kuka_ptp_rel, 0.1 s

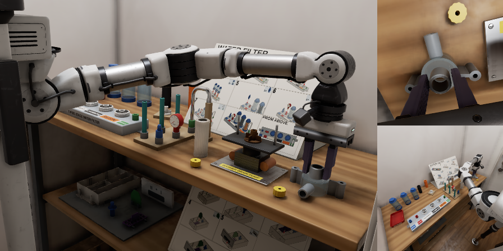R joints 22 101 90 65 80 95 -88, 599 -525 50, -1 0 -100, 0 100 0, 34. Torso joints 549. Base. Camera -127 -758 365, 73 61 -31, 65 -76 5

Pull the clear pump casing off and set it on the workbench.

GRIP(43.9)
